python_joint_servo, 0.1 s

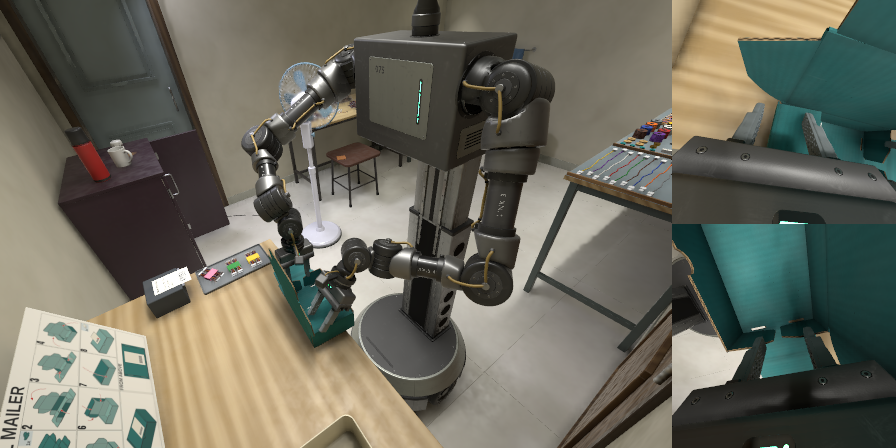R joints 62 13 -100 83 -67 -27 69, 456 -85 872, 6 3 -100, 100 -4 5, 53. L joints 18 20 -64 102 31 -71 34, 498 116 901, 62 -2 -78, -3 -100 0, 54. Torso joints 929. Base. Camera 690 583 1584, -41 -69 -60, -83 56 -8
right.servo_j([1.084, 0.222, -1.745, 1.456, -1.168, -0.475, 1.209])
right.gripper.move(0.053)
left.servo_j([0.307, 0.357, -1.123, 1.775, 0.548, -1.233, 0.598])
left.gripper.move(0.054)
torso.move(0.929)
base.move(0.000, 0.000, 0.000)

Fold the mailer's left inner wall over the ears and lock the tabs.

right.servo_j([1.072, 0.218, -1.752, 1.437, -1.153, -0.471, 1.192])
right.gripper.move(0.054)
left.servo_j([0.283, 0.345, -1.128, 1.693, 0.537, -1.133, 0.615])
torso.move(0.927)
